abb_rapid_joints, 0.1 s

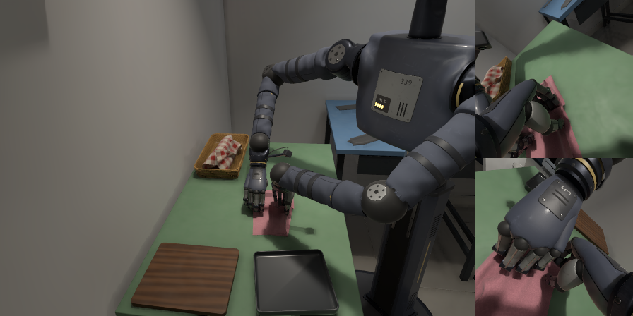R joints 29 73 -75 112 59 -20 -7, 372 -261 15, 1 1 -100, 63 78 1, 27, tips 15 26 124, 21 69 125, 4 67 125, -12 62 122, -28 70 109. L joints 51 -7 -94 71 84 -57 -59, 299 -205 16, 0 0 -100, 63 77 0, 29, tips 14 -19 125, 21 -63 126, 4 -64 125, -13 -65 122, -27 -67 109. Torso joints 800. Camera 858 523 711, -40 -78 -48, -88 48 -5
T_ROB_R: MoveAbsJ [29.4,72.6,-75.2,112.4,58.8,-20.4,-6.9], vmax, fine, tool0;
T_ROB_R: g_MoveTo 27.1;
T_ROB_R: Set_thumb [14.8,25.8,123.5];
T_ROB_R: Set_index [21.0,68.8,125.0];
T_ROB_R: Set_middle [3.9,66.9,124.9];
T_ROB_R: Set_ring [-12.5,62.0,122.1];
T_ROB_R: Set_little [-27.9,70.3,109.5];
T_ROB_L: MoveAbsJ [51.3,-7.0,-93.5,71.1,84.3,-56.7,-58.8], vmax, fine, tool0;
T_ROB_L: g_MoveTo 28.8;
T_ROB_L: Set_thumb [14.4,-19.3,124.6];
T_ROB_L: Set_index [21.3,-62.5,125.6];
T_ROB_L: Set_middle [4.2,-63.6,125.4];
T_ROB_L: Set_ring [-12.6,-64.7,121.8];
T_ROB_L: Set_little [-27.4,-66.8,109.3];
Set_torso [800.3];

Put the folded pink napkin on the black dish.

T_ROB_R: MoveAbsJ [29.4,73.2,-75.9,111.9,60.3,-19.6,-8.6], vmax, fine, tool0;
T_ROB_R: g_MoveTo 22.4;
T_ROB_R: Set_thumb [14.8,27.8,124.5];
T_ROB_R: Set_index [21.0,64.8,125.0];
T_ROB_R: Set_middle [3.9,62.9,124.9];
T_ROB_R: Set_ring [-12.5,56.0,122.1];
T_ROB_R: Set_little [-27.9,64.3,109.5];
T_ROB_L: MoveAbsJ [50.7,-7.6,-93.6,70.1,84.4,-56.5,-59.3], vmax, fine, tool0;
T_ROB_L: g_MoveTo 17.3;
T_ROB_L: Set_thumb [15.3,-25.4,124.6];
T_ROB_L: Set_index [21.3,-56.5,125.6];
T_ROB_L: Set_middle [4.2,-58.6,125.4];
T_ROB_L: Set_ring [-12.6,-58.7,121.8];
T_ROB_L: Set_little [-27.4,-61.8,109.3];
